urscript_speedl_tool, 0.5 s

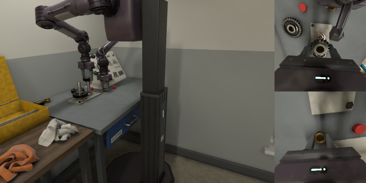R -255 416 1284, 0 100 0, -89 0 46, 37. L -353 303 1178, 0 100 0, 89 0 -45, 60. Base. Camera 1237, 0 32 95, 100 1 0

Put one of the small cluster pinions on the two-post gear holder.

speedl(in_tool([0.000, 0.000, 0.000, 0.00, 0.00, 0.00]), a=5) # right
rq_move(192) # right
speedl(in_tool([0.000, 0.000, 0.022, 0.00, 0.00, 0.00]), a=5) # left
rq_move(138) # left
set_base([0.000, 0.000, 0.000])
